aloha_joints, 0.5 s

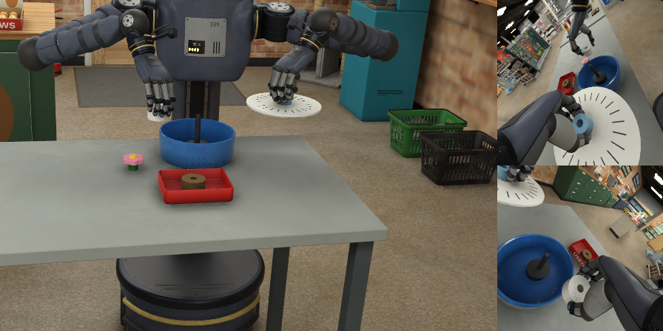R joints 68 51 -55 125 65 -83 37, 483 -144 136, 0 0 -100, 87 49 0, 48, tips 15 15 124, 21 78 126, 3 78 126, -12 72 122, -28 73 109. L joints 76 64 -60 122 96 -71 -3, 445 183 164, 0 0 -100, -50 87 0, 32, tips 15 -23 124, 20 -70 125, 5 -70 125, -12 -65 122, -28 -66 109. Torso joints 637. Base. Camera 2189 -208 692, -91 16 -38, 15 99 7
[1.335, 1.122, -1.043, 2.124, 1.684, -1.246, -0.058, 0.33, 0.015, -0.023, 0.124, 0.020, -0.070, 0.125, 0.005, -0.070, 0.125, -0.012, -0.065, 0.122, -0.028, -0.066, 0.109, 1.182, 0.888, -0.955, 2.180, 1.141, -1.443, 0.642, 0.50, 0.015, 0.015, 0.124, 0.021, 0.078, 0.126, 0.003, 0.078, 0.126, -0.012, 0.072, 0.122, -0.028, 0.073, 0.109, 0.637, 0.000, 0.000, 0.000]

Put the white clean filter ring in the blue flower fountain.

[1.337, 1.119, -1.043, 2.125, 1.684, -1.247, -0.055, 0.18, 0.016, -0.039, 0.120, 0.021, -0.061, 0.123, 0.004, -0.062, 0.122, -0.012, -0.065, 0.122, -0.027, -0.066, 0.109, 1.302, 0.584, -1.027, 2.142, 1.070, -1.614, 0.849, 0.35, 0.017, 0.040, 0.119, 0.020, 0.063, 0.123, 0.004, 0.067, 0.123, -0.012, 0.072, 0.122, -0.028, 0.073, 0.109, 0.637, 0.000, 0.000, 0.000]
